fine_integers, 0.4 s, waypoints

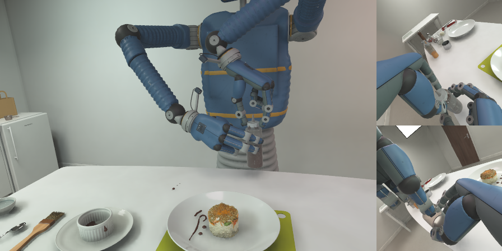R 593 90 135, -37 83 -43, 91 41 0, 50, tips 26 36 198, 42 112 200, 10 112 199, -18 69 90. L 588 99 210, 0 0 -100, -17 -98 0, 22, tips 26 -41 198, 28 -105 200, 11 -72 102, -18 -68 90. Camera 1528 185 447, -91 -33 -25, -32 95 -7
59315,8967,13520,-11390,-17503,-7209,5041,2644,3594,19784,4152,11210,19975,1017,11238,19907,-1847,6897,8960,58834,9863,20996,31289,-2751,-12,2203,2564,-4064,19774,2796,-10498,19986,1116,-7215,10156,-1848,-6848,8999

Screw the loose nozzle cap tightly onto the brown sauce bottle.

59272,9173,13690,-11362,-17534,-7241,3556,3005,6621,19076,3998,9559,19595,987,9866,19428,-1844,6902,8950,58858,9791,20937,26852,-16303,20,686,2799,-6122,19284,3114,-8373,19411,1113,-7169,10175,-1845,-6855,8979
